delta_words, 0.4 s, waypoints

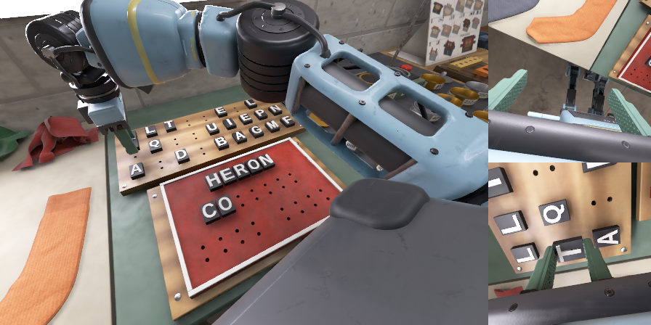R -263 307 339, 0 100 2, 45 1 -89, 37. L -303 37 -31, 0 100 0, 79 0 61, 110. Base. Head -38 48. Camera 1171, 0 74 67, 100 0 0

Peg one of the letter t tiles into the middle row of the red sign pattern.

R right 129 up 13 near 67 tipnear 1 close 37 L right 0 B500500500
